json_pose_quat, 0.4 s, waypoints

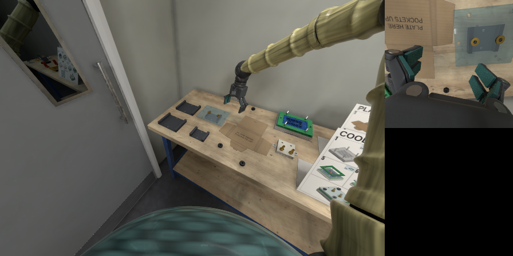R 824 -237 121, 0 0 -100, 78 62 0, 108. Base. Camera 132 2 596, 72 3 -70, 4 -100 0
{"arm": {"position": [0.824, -0.237, 0.121], "rotation": [0.000, 0.435, 0.900, 0.000], "gripper": 0.108}, "base": [0.000, 0.000, 0.000]}

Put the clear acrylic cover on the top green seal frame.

{"arm": {"position": [0.857, -0.122, 0.109], "rotation": [0.003, 0.259, 0.966, 0.001]}}
